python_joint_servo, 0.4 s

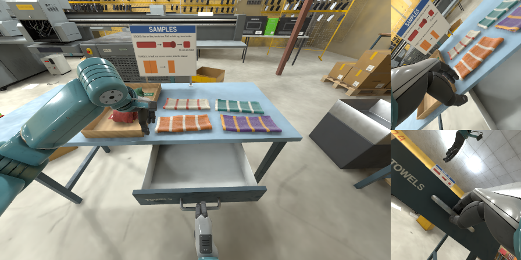R joints 17 19 -87 105 -87 -86 94, 361 -19 731, 82 1 -58, 58 0 82, 0, tips 15 41 123, 21 53 126, 6 52 125. L joints 80 35 -50 116 47 -105 58, 552 162 962, 0 0 -100, -100 -1 0, 46, tips 15 -16 125, 21 -77 125, 4 -77 125. Torso joints 200. Base. Head 0 42. Camera 200 0 1260, 74 0 -67, 0 -100 0
right.servo_j([0.292, 0.332, -1.511, 1.838, -1.525, -1.501, 1.636])
right.gripper.move(0.000)
right.move_thumb(0.015, 0.041, 0.123)
right.move_index(0.021, 0.053, 0.126)
right.move_middle(0.006, 0.052, 0.125)
left.servo_j([1.403, 0.612, -0.865, 2.024, 0.819, -1.841, 1.007])
left.gripper.move(0.046)
left.move_thumb(0.015, -0.016, 0.125)
left.move_index(0.021, -0.077, 0.125)
left.move_middle(0.004, -0.077, 0.125)
torso.move(0.200)
base.move(0.000, 0.000, 0.000)
head.move(-0.001, 0.735)

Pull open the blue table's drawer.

right.servo_j([0.284, 0.330, -1.520, 1.844, -1.535, -1.506, 1.628])
right.move_thumb(0.019, 0.071, 0.107)
right.move_index(0.019, 0.028, 0.113)
right.move_middle(0.005, 0.041, 0.119)
left.servo_j([1.403, 0.612, -0.865, 2.026, 0.819, -1.842, 1.008])
base.move(-0.024, -0.001, 0.000)
head.move(0.001, 0.733)
